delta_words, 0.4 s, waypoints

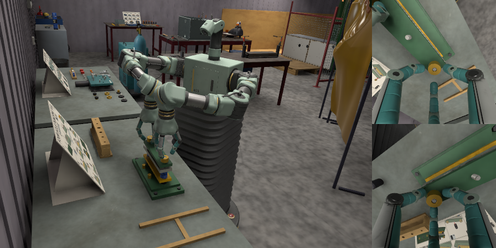R -119 607 1169, 0 100 0, -57 0 -82, 39, tips 0 -27 147, 24 14 146, -24 14 146. L -45 577 1004, 0 100 0, 96 0 27, 43, tips 0 29 146, 25 -15 146, -25 -15 146. Base. Camera 753, 3 41 91, 100 -7 0

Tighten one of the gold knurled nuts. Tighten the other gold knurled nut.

R right 0 close 1i500500500m500500500 L right 3 down 27 near 1 ccw 14 open 1t500500500i500500500m500500500 B500500500
